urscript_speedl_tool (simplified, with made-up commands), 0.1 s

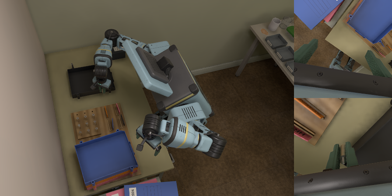R -178 1498 1034, -1 100 0, -93 -1 36, 14. L 99 1180 514, 0 100 0, -71 -1 70, 110. Base. Camera 1611, 7 83 55, 100 -8 0

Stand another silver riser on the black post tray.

right: speedl(in_tool([-0.210, -0.035, -0.016, 0.01, 0.00, -0.04]), a=5)
right: rq_move(255)
left: speedl(in_tool([0.000, 0.000, 0.000, 0.00, 0.00, 0.00]), a=5)
left: rq_move(0)
set_base([0.000, 0.000, 0.00])
